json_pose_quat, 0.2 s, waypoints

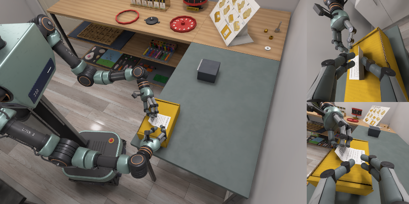R 644 -104 934, 22 89 -39, 97 -15 20, 13, tips 0 -16 146, 12 14 147, -12 15 147. L 604 -24 928, 32 -85 -43, -59 18 -79, 13, tips 0 16 146, 12 -14 146, -12 -14 146. Base. Camera 759 -534 1764, -15 57 -81, 99 10 -11
{"right": {"position": [0.644, -0.104, 0.934], "rotation": [0.291, -0.594, -0.585, -0.469], "gripper": 0.013, "thumb": [0.000, -0.016, 0.146], "index": [0.012, 0.014, 0.147], "middle": [-0.012, 0.015, 0.147]}, "left": {"position": [0.604, -0.024, 0.928], "rotation": [0.041, 0.357, -0.766, 0.533], "gripper": 0.013, "thumb": [0.000, 0.016, 0.146], "index": [0.012, -0.014, 0.146], "middle": [-0.012, -0.014, 0.146]}, "base": [0.000, 0.000, 0.000]}

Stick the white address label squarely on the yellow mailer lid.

{"right": {"position": [0.651, -0.074, 0.924], "rotation": [0.253, -0.560, -0.613, -0.496], "index": [0.012, 0.014, 0.146], "middle": [-0.012, 0.014, 0.146]}, "left": {"position": [0.606, -0.026, 0.928], "rotation": [0.046, 0.356, -0.768, 0.530], "thumb": [0.000, 0.015, 0.146]}}
